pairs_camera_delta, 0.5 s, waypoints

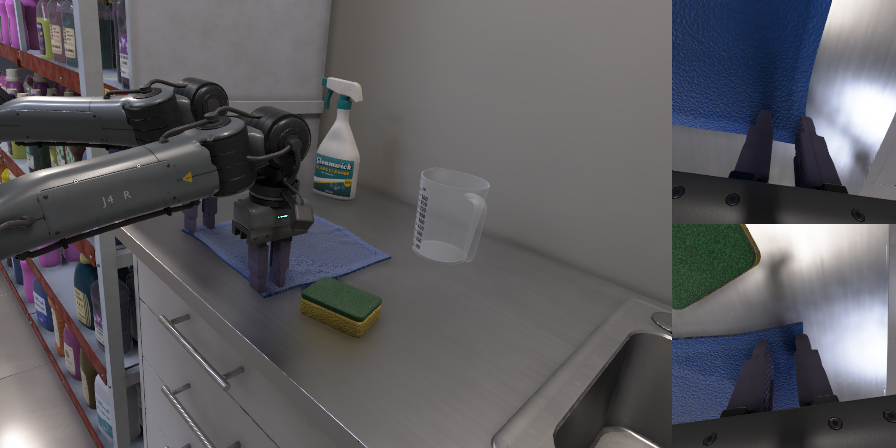R -100 80 658, -11 92 37, -75 17 -64, 23. L -242 -3 802, -12 92 37, -75 16 -64, 23. Base. Camera 1255, 11 -92 -37

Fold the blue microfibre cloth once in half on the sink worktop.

R: position x=+0 y=+4 z=+0 rotation rx=-0.1 ry=+0.4 rz=+0.2 grip=+1 | L: position x=+0 y=+4 z=+1 rotation rx=+0.0 ry=+0.1 rz=-0.4 | base forward=+0 left=+1 turn_left=+0.0
